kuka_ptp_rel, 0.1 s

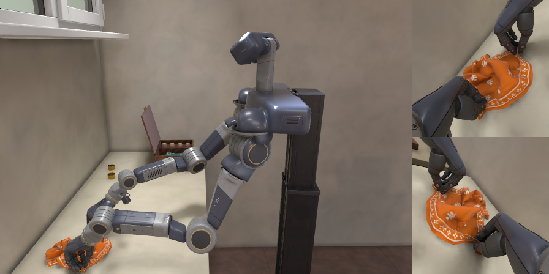R joints -13 52 -37 34 30 -38 -1, 657 85 817, 9 6 -99, 83 55 10, 0, tips 15 36 125, 21 49 125, 5 50 127, -13 47 122, -27 48 110. L joints 27 35 -25 62 29 -58 -25, 626 263 815, 2 0 -100, -96 28 -2, 0, tips 14 -42 123, 22 -50 126, 4 -47 125, -13 -47 121, -28 -49 109. Torso joints 615. Base. Camera 116 1115 1542, 10 -95 -29, -99 -11 0

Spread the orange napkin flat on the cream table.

R: PTP_REL {A1 0.06, A2 -0.07, A3 -0.02, A4 0.17, A5 -0.07, A6 -0.06, A7 0.06}
L: PTP_REL {A1 -0.04, A2 0.58, A3 -0.02, A4 -0.17, A5 0.80, A6 -0.69, A7 -1.04}
L: GRIP(0.1)
L: SET_thumb({thumb_x -2.0, thumb_y 23.9, thumb_z 9.0})
L: SET_index({index_x 1.5, index_y -20.5, index_z 5.5})
L: SET_middle({middle_x -0.7, middle_y -14.2, middle_z 3.1})
L: SET_ring({ring_x -1.0, ring_y -12.1, ring_z 0.1})
L: SET_little({little_x -0.5, little_y -10.7, little_z 0.5})
